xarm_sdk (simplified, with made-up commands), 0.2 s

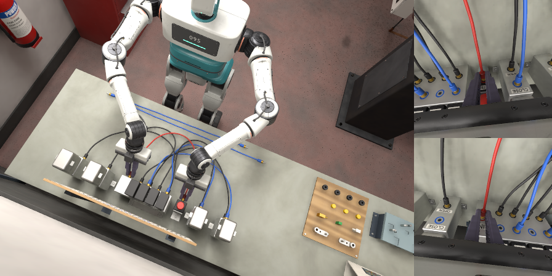R 699 -42 87, 46 1 -89, 0 100 1, 12. L 703 205 86, 47 -1 -89, 1 100 -1, 12. Base. Camera 827 212 1241, -33 -1 -94, -37 92 12
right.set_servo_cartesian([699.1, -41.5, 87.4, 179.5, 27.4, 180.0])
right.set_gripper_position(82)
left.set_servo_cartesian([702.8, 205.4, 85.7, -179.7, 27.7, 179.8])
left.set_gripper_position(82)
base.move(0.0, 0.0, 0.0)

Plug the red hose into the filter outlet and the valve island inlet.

right.set_servo_cartesian([719.9, -41.5, 87.3, 179.3, 29.0, 180.0])
right.set_gripper_position(2)
left.set_servo_cartesian([723.6, 205.5, 85.6, -179.6, 29.3, 179.9])
left.set_gripper_position(3)
base.move(-0.2, 0.0, 0.0)
